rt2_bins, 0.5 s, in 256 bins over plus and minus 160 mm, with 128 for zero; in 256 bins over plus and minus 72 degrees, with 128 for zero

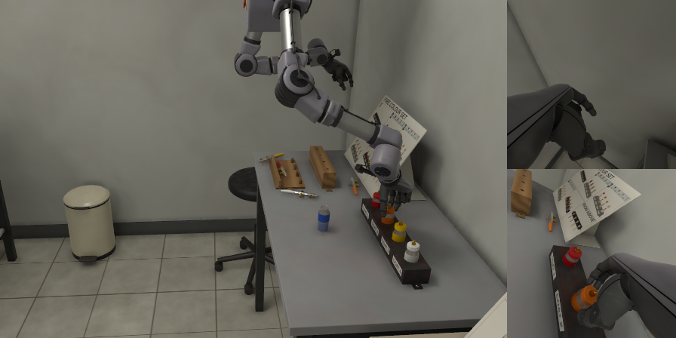R 319 -518 90, 0 -2 -100, 71 70 -1, 45, tips 15 17 124, 23 77 126, 5 77 125, -11 40 66, -27 38 59. L 388 300 253, 36 -30 -88, -64 -77 0, 28, tips 15 -17 125, 23 -76 126, 5 -43 74, -11 -40 66, -27 -38 59. Base. Camera -218 -1799 826, 9 91 -42, 100 -9 1

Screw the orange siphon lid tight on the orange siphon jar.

0 128 127 129 128 128 219 135 128 128 128 128 128 128 128 128 128 128 128 128 128 128 128 128 128 128 128 128 128 181 128 128 128 128 128 128 128 128 128 128 128 128 128 128 128 128 128 128
